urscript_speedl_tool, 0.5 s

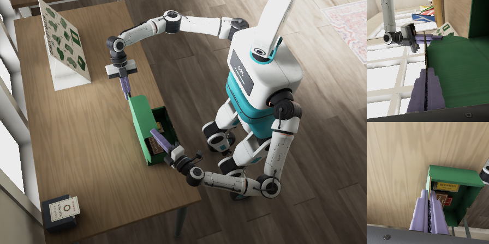R -179 1331 960, 17 90 -40, 94 -3 34, 2. L -49 1273 737, -65 1 76, 1 100 0, 2. Base. Camera 1514, 5 85 53, 100 -6 0

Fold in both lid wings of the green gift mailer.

speedl(in_tool([0.000, 0.000, 0.000, 0.00, 0.00, 0.00]), a=5) # right
rq_move(255) # right
speedl(in_tool([-0.006, -0.042, 0.002, -0.31, 0.00, -0.89]), a=5) # left
rq_move(195) # left
set_base([0.000, 0.000, 0.000])
